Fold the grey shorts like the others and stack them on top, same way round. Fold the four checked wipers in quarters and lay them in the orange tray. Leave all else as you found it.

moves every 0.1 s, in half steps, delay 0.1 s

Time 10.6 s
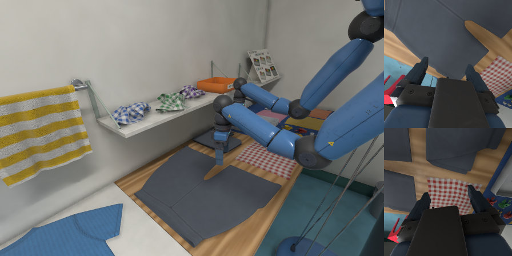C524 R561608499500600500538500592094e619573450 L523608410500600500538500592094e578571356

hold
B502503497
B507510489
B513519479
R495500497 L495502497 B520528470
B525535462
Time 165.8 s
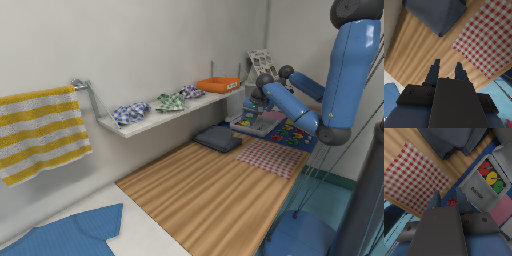C524 R606594511470594518481475595040e688572467 L563594463479594528593528475039e613572384

R530552490498474486500 L529550486487518497500
R528550490498474486500 L530550488489518497500
R528552490498474486500 L528552488488516495500
R527554491500474485500 L528554488486516495500
R525556493501472487500 L526556489487518497500
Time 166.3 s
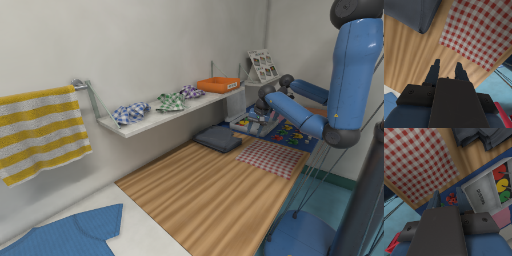C524 R614608508480597510454481587040e693571464 L571609460487597519588520457039e615571380

R525560493499472488500 L524558489489518497500
R525562491498474486500 L522560490488518495500
R521564494498474486500 L520564488486516495500
R519568495498474486500 L520568488486516495500
R519576495497482488500 L518574491490512494500
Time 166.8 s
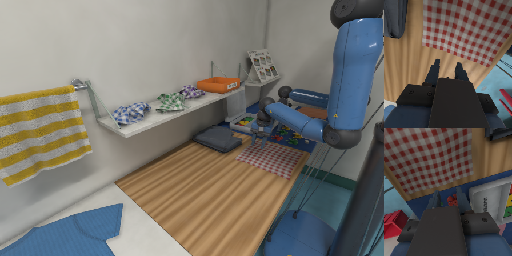C524 R621626506491599505431490571040e695571463 L578626456493599508580510440039e615571379

R517580495495490491500 L517578493492506494500
R513570494496496493500 L513570494494502493500
R509556495497500495500 L509558495497500495500
R506538498497500497500 L505540497497500497500
R502522499 L503522497
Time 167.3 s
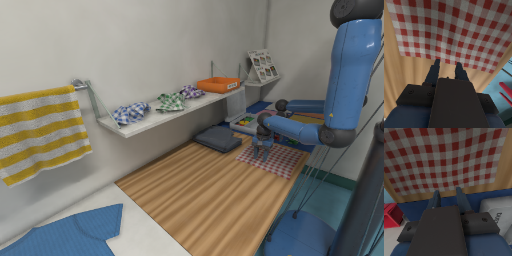C524 R625646505499600501424499565040e693571464 L582646455499600501576501435039e613571382

R502510499 L502508499
hold
hold
hold
R500502500499502498500 L500502500
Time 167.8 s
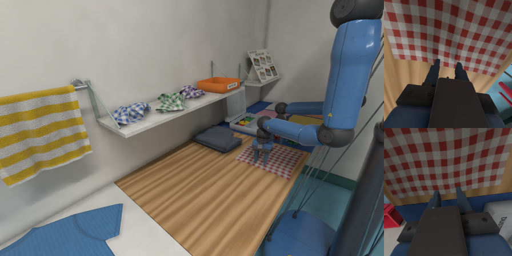C524 R625649505500600501424499564040e692571464 L582649454500600500576500435039e613571383

R499504498 L499506498
R501510498 L499510498
R505514497 L501514498
R505516497500502500500 L502516499500502500500
R505516497 L502514499
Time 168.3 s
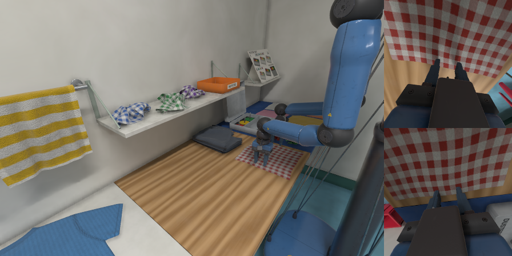C524 R626651504501600500424500565040e692571464 L582651454500600500576500435039e613571383

R503510497 L502510499
R501506498 L501508498
hold
R500500500
hold
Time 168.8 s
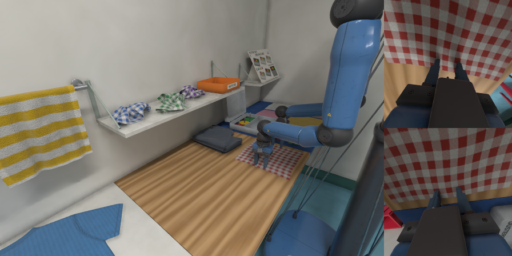C524 R627654504501600500425500566040e692571464 L583654454500600500575500434039e612571383

hold
R500502500
R500504500 L500502500
R500504500
R500504500
R500506500
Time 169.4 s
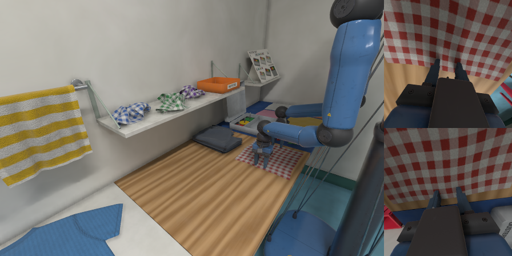C524 R627655504500600500425500566040e692571464 L583654454500600500575500434039e612571383

R500506500 L500502500
R500508500
R500506500
R500506500500500500490 L500500500499502498495
R500506500500500500490 L500502500
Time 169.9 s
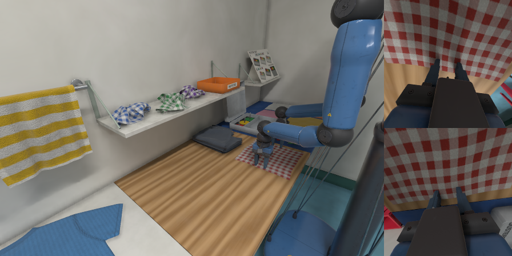C524 R627655504501600501425500566040e691571465 L583654454500600500575500434039e612571383

R502506499500500500490 L501502502500500500500
hold
R502504499498500501504 L500502500
hold
R502506499500500500497 L500502500500500500490
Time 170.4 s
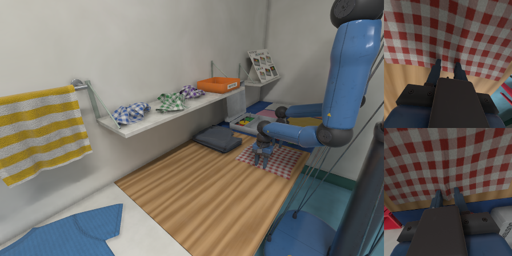C524 R626655504500600500425500566034e691571465 L583655454500600500575500434034e612572384

L500504500500500500490
L500504500500500500504
hold
hold
hold
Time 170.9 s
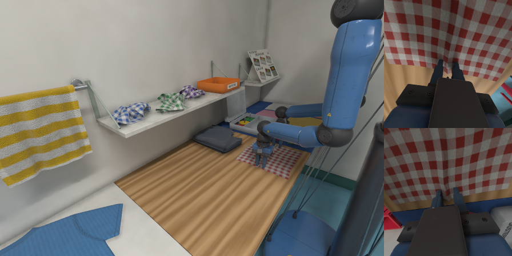C524 R626655504500600500425500566028e691571465 L583655454500600500575500434024e612571384

hold
hold
R502506499500500500492 L500504500500500500491
hold
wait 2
R500506500500500500503
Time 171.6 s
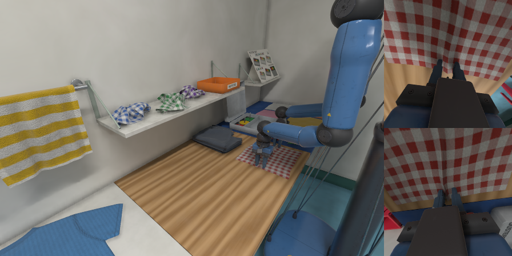C524 R627655504500600501425500566020e691571465 L583655454500600500575500434021e612572384

L500504500500500500503
R500506500500500500496 L500504500500500500496
hold
hold
hold
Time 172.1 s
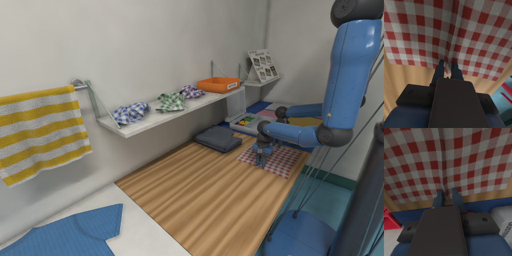C524 R626655504500600501425500566023e691571465 L583655454500600500575501434022e612572384

hold
hold
R502506499500500500493 L499504498499500498494
hold
L500504500500500500500
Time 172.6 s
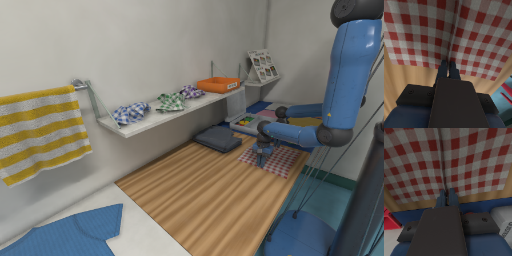C524 R626655504500600501425499566010e691571465 L583655454500600500575500434010e612572384

hold
R502506499498500501497 L500504500500500500497
L500506500500500500497
R500506500500500500504 L500506500500500500503
L500504500
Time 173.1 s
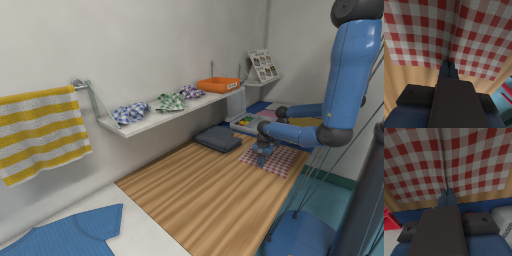C524 R627655504500600500425500566004e691571464 L583655454500600500575500434005e612571384

R500506500500500500495 L500504500500500500495
hold
hold
R502508499 L500506500
hold
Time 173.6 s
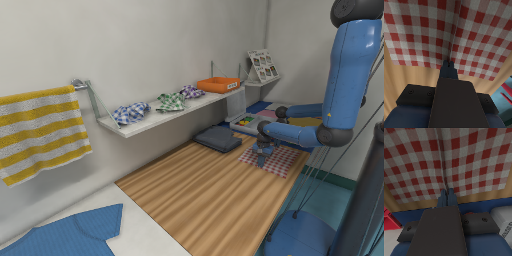C524 R626655504500600501425499566004e692571464 L583655454499600500575501434002e612571384

R502506499
L500504500
hold
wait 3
L500506500
hold
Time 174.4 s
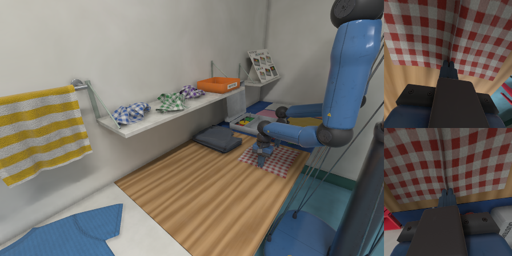C524 R626655504500600501425499566003e692571464 L583655454499600500575501434002e612572384

hold
R500504500 L499502498
R500498500 L498496499
R501486498 L498486501
R501474496 L500474500
R501462496 L501462498
R503456495502500501500 L501454498502500501500
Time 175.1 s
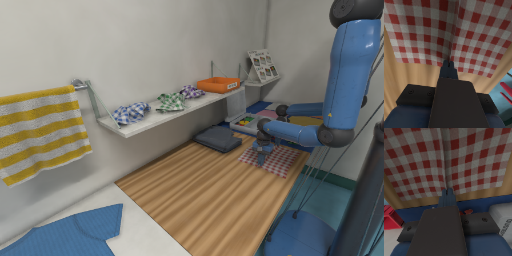C524 R626651503500600501425499566002e693571464 L583651454500600500575500434002e613571382

R507452494505500505500 L505452495503500505500
R510450491505500505500 L510452491503500505500
R511450489503500505500 L512450491505500505500
R511452489503500505500 L513452488505500505500
R513454488505500505500 L513452488503500505500
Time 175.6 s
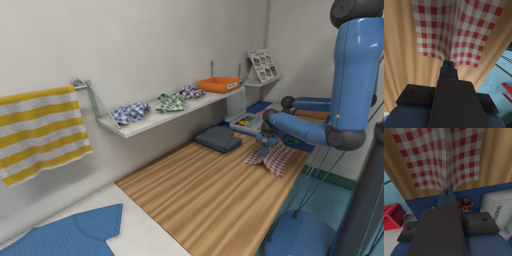C524 R629637501495600504425494566002e700569460 L585637452495600505575507434002e615570375

R513452488505500505500 L513452488503500505500
R515452488503500505500 L515452486503500505500
R515454488503500505500 L515452488505500505500
R515456486505500505500 L515456488505500505500
R515458486505500505500 L515460486503500505500
